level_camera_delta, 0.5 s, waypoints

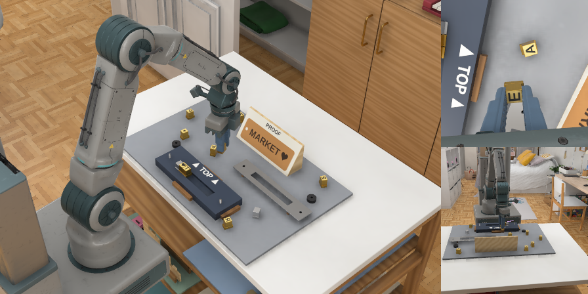R 8 1135 1304, 0 100 1, 50 -1 87, 17. Camera 1218, 0 66 75, 100 0 0

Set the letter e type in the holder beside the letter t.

R420499422499542501483
